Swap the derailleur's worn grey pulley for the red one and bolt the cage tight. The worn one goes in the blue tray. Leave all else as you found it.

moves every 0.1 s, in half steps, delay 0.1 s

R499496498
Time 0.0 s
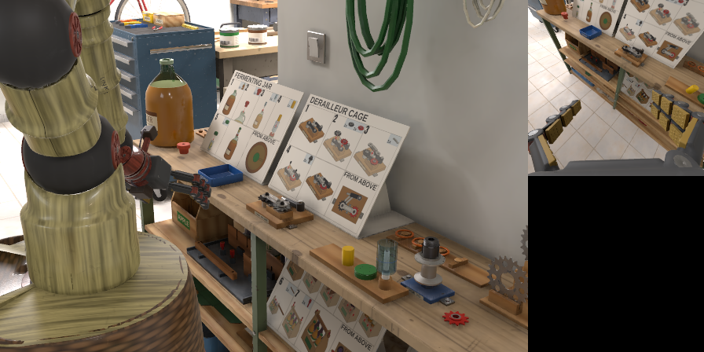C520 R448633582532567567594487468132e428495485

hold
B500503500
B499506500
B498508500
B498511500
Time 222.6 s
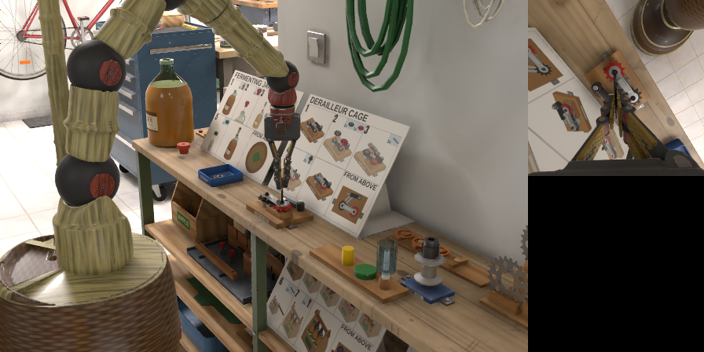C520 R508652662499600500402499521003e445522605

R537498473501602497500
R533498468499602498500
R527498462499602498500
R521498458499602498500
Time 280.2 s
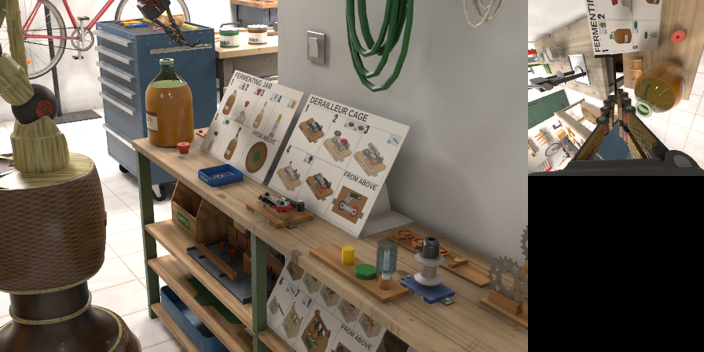C520 R422581817543579544429560463004e318516712

hold
hold
hold
hold
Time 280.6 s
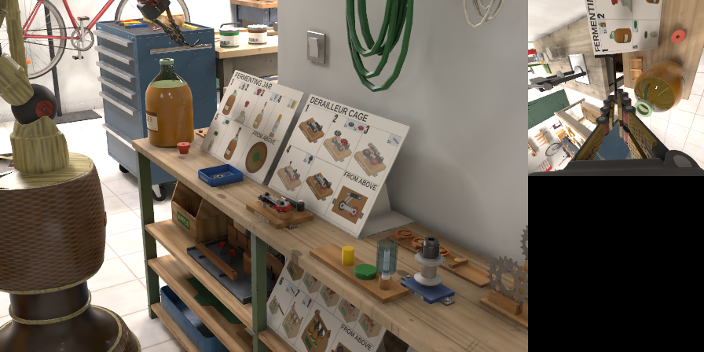C520 R422581816543579544429560463004e318516712

hold
hold
R507498508495500504500e520510518
R517498523491500510500
R532504546483500517500
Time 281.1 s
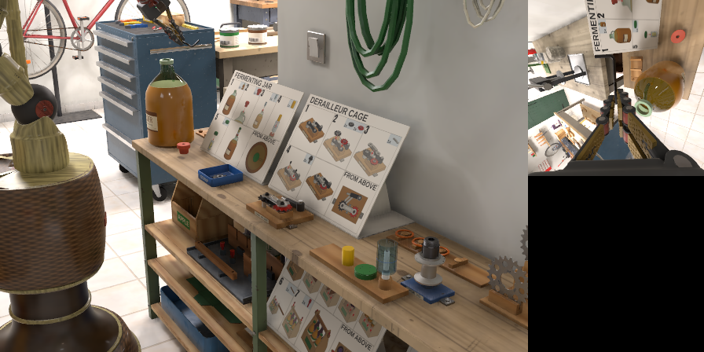C520 R422581817542580542428558461004e322518716

R543502559478500521500
R545514564475500524500
R545520562477498524500
R539532558477498524500
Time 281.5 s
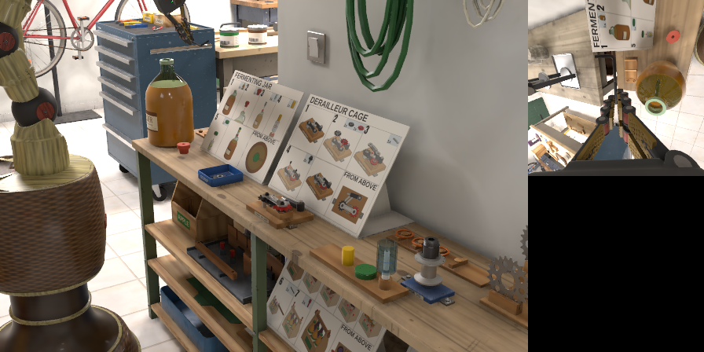C520 R431583830528592529420539454004e342517736

R535544553477500524500
R530562546476500526500
R524576536474500527500
R515588524475500524500
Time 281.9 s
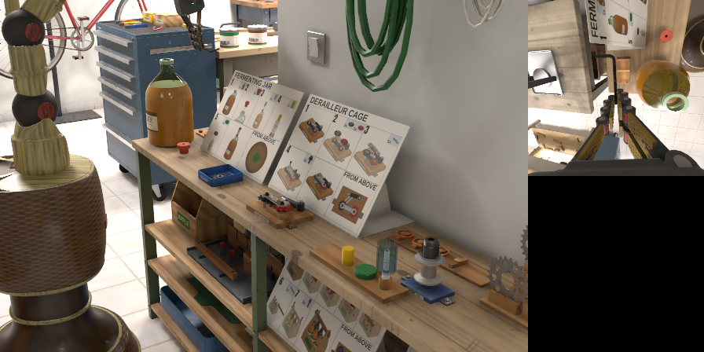C520 R438593841511599512416516448004e361525758

R507596514480500520500
R503602507488500513500e547556553
R501606502
R498610501
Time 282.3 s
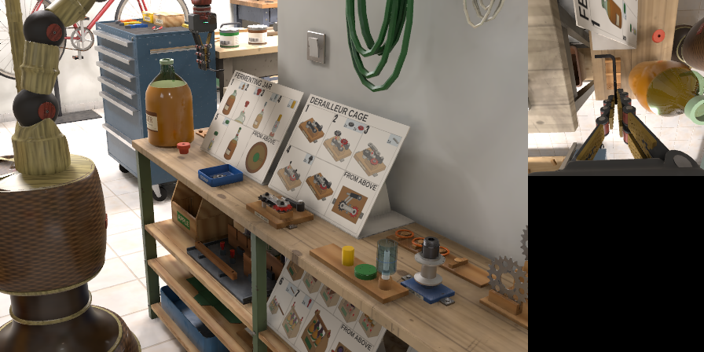C520 R440614844498600499415498447004e370534768

R497608499
R495602498
R495590498
R495576498
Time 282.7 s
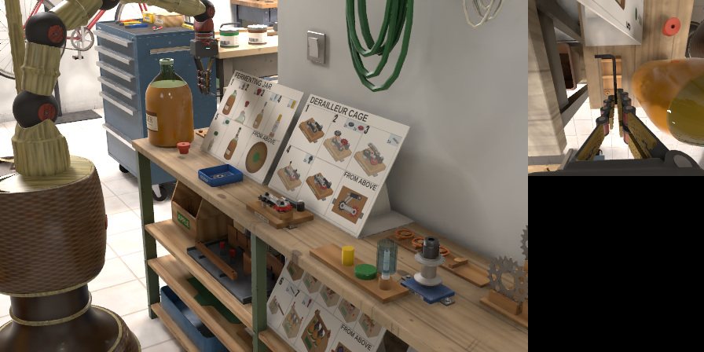C520 R439636844498600499415498447004e372539770

R494570496500498500500
R494562496
R496552495
R496532495
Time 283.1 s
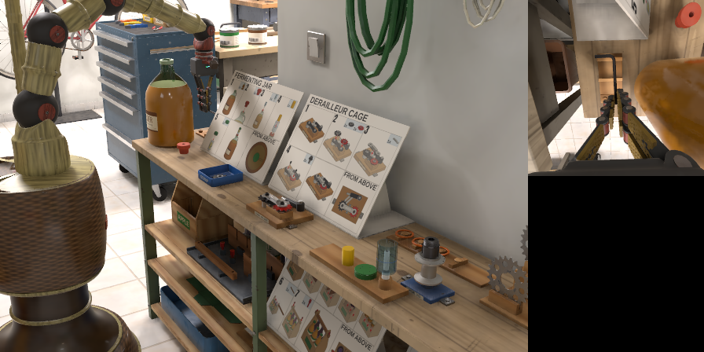C520 R439650844498600499416497446004e374543772

hold
hold
hold
hold
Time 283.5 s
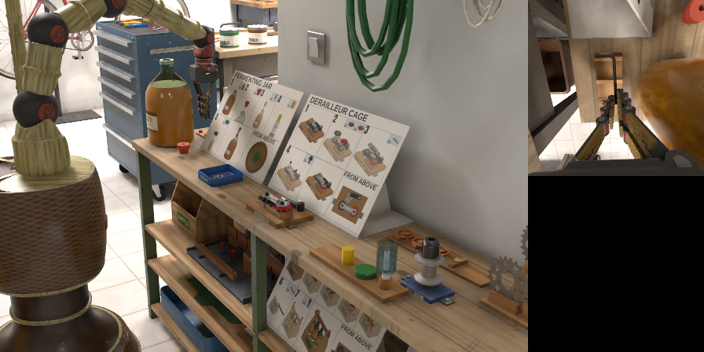C520 R438653843498600499416498447004e374544772

hold
hold
R499496498
R500496500
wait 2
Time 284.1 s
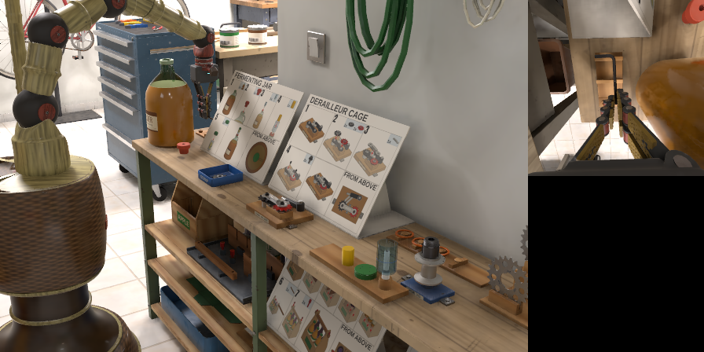C520 R439653844498600499416498447004e374544773

hold
R497512497
R497530499
R497548499
R498550501501502497500
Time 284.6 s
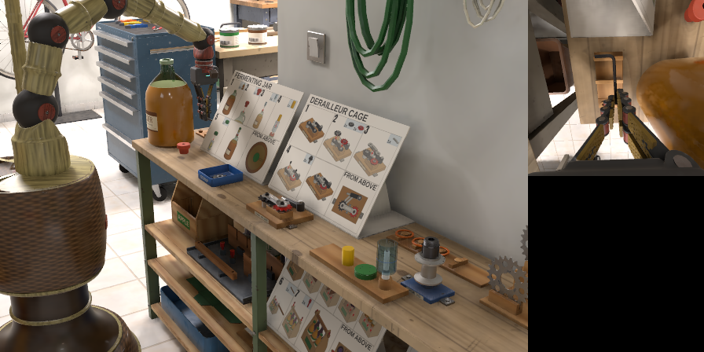C520 R439658844498600499416497447004e375546774

R497542499
R497530497
R499512496
Re505522507
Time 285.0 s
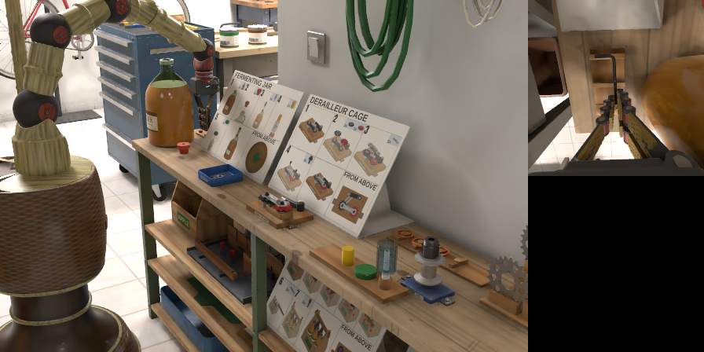C520 R438666844499600499415498447004e376549775

hold
hold
hold
R497498499
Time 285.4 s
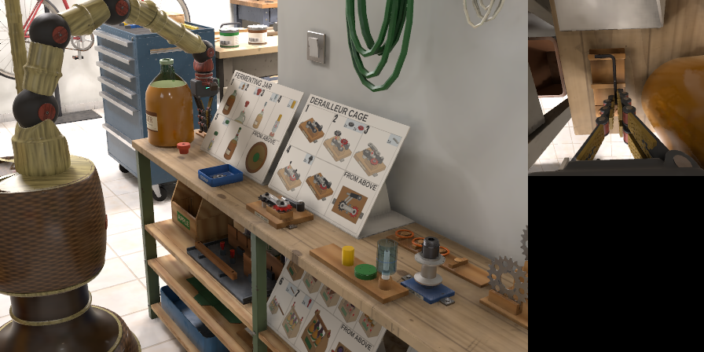C520 R439666844499600499415499447004e376549775

hold
R497498499
R499498498
R499500498
hold
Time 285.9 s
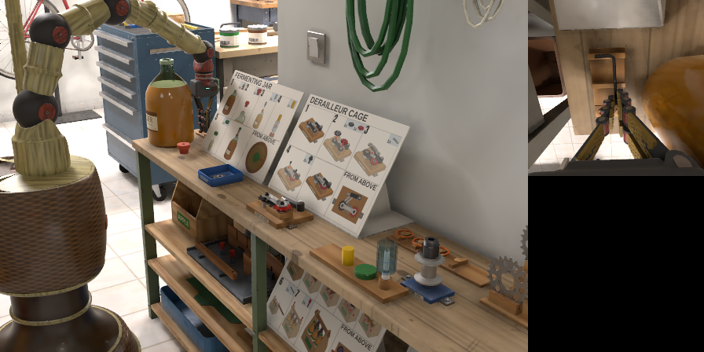C520 R438667844499600499415499447004e376550775

R499498498
R499498498
hold
R497500497
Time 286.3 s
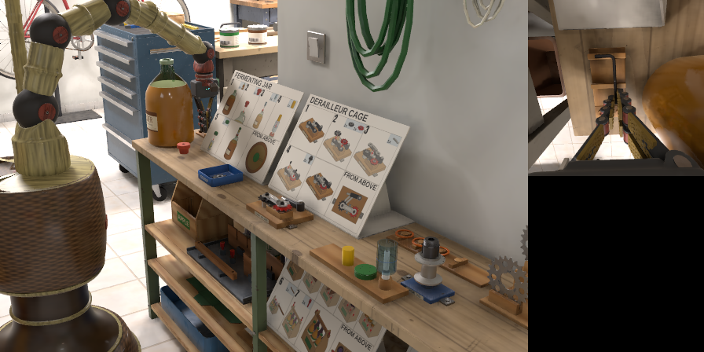C520 R439667844499600499415499447004e376550775

hold
hold
R499498498500500500510
R499498498500500500508
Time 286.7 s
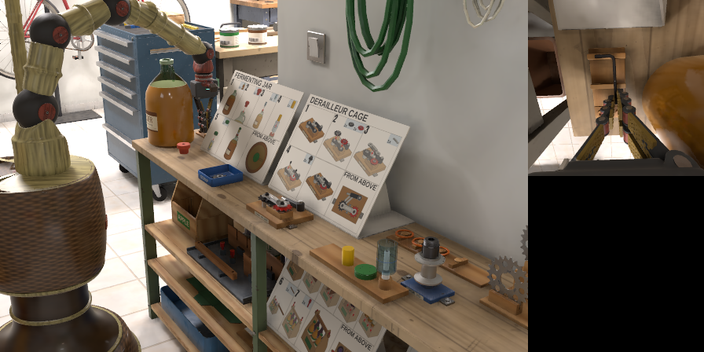C520 R438668844499600499415499447004e376550776

hold
hold
hold
hold
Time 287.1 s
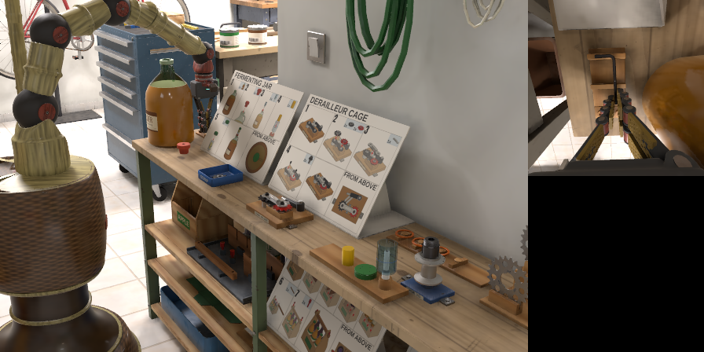C520 R438668844499600498415499447010e376550776

hold
hold
R499488498
R499474498
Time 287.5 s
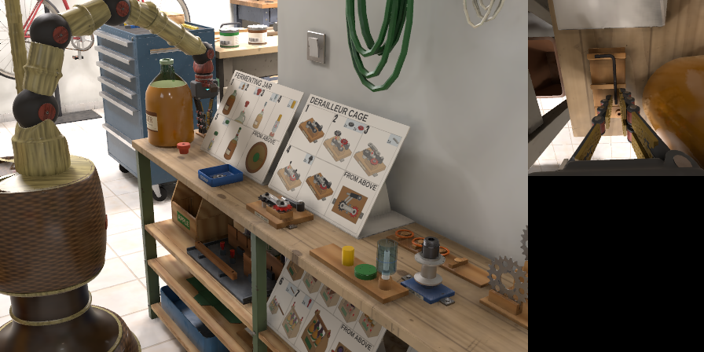C520 R439668844499600499415499447014e376550775

R499452498
R500430500
R503410501
R505394502
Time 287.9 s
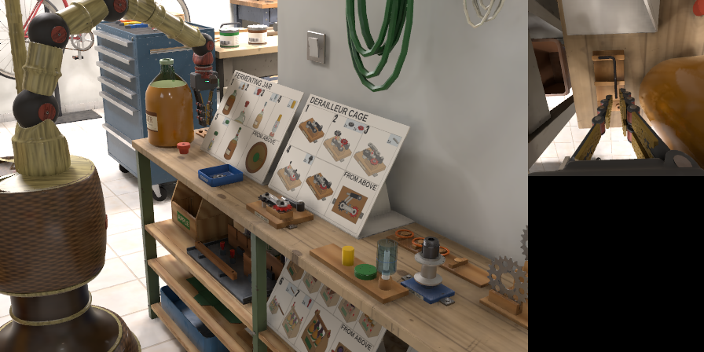C520 R439655844499600499415499447014e374545773

R504386500
R504382500
R504382499
R501382497
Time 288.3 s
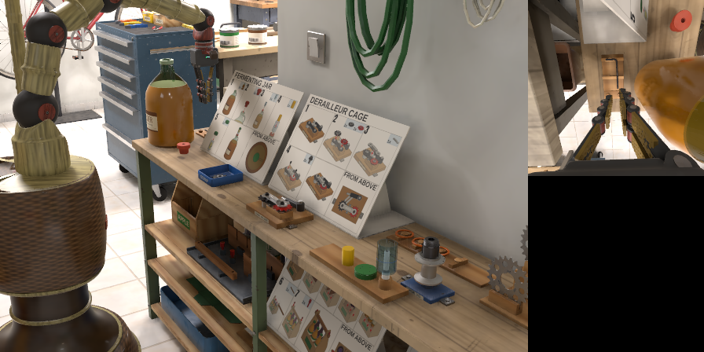C520 R440633845500600499415499447014e371538770

R498384494
R497382493
R494386489503500497506
R493388488511500489500
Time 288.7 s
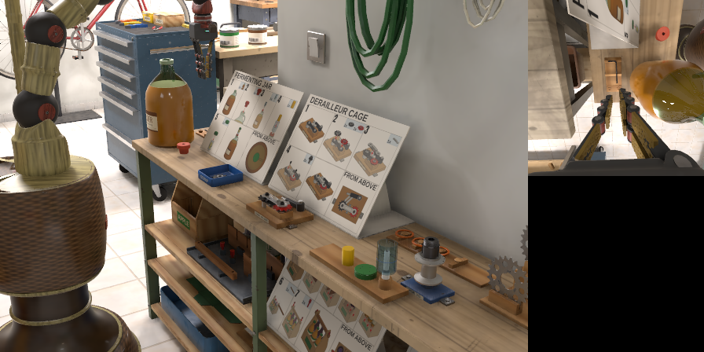C520 R440610844500600500415500447014e369532767

R486394480517500483516
R481398473523500476500
R475410462526500473525
R467424452528500472500
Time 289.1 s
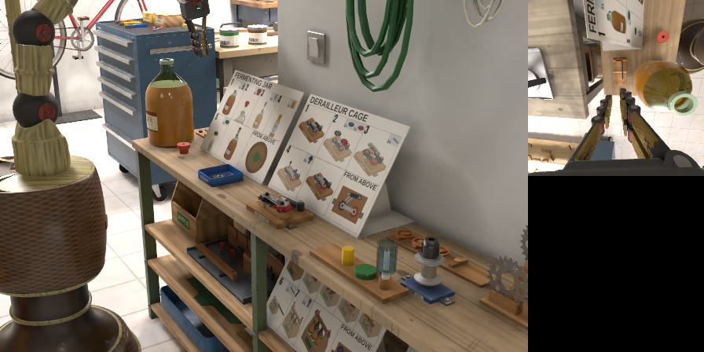C520 R437591840515598515417520448022e355521752

R459440441528500472526e402454391
R452456433526498473500e396460387
R450468429526498473518e397474389
R450480429525500476500
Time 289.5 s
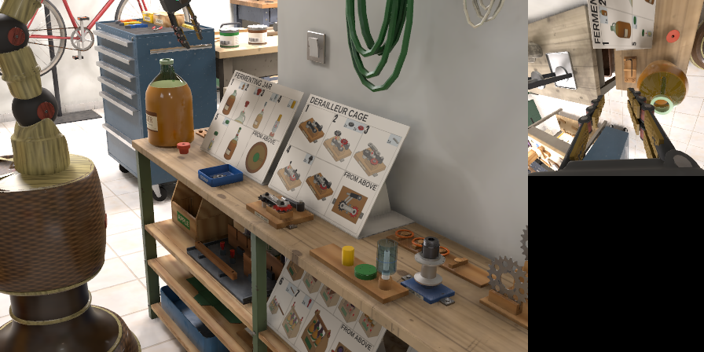C520 R428582827533588533424546454055e334513728

R455488436522500479505
R465492451515500484500
R478496470509500490500
R491496486
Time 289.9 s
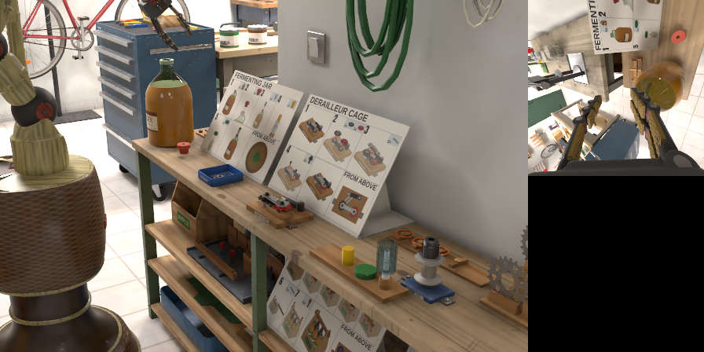C520 R421580817544579544430560461060e319515713

hold
hold
hold
hold
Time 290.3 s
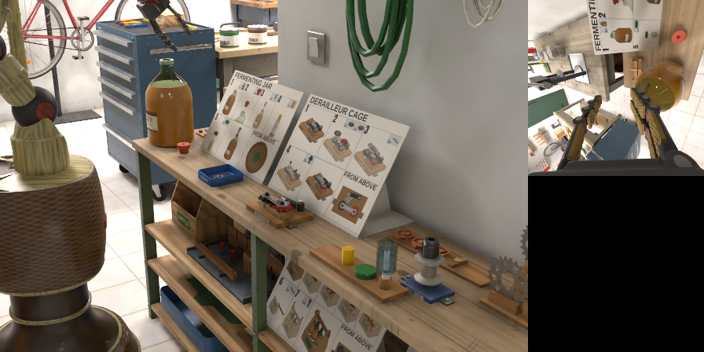C520 R421580817543579544430560461060e318515712

R497496497
hold
hold
hold
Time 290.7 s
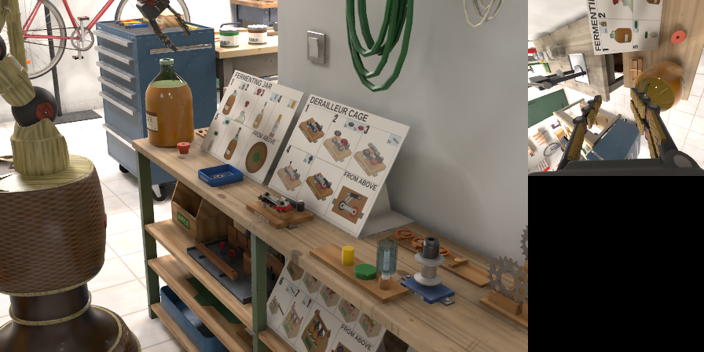C520 R421580817543579543430560461060e318515712

hold
hold
hold
hold
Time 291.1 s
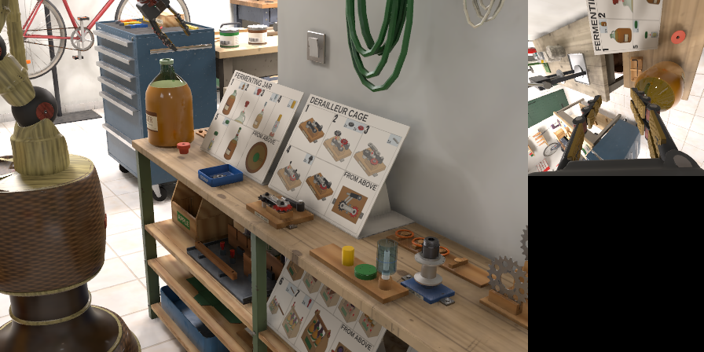C520 R421580817543579543430560461060e318515712

done
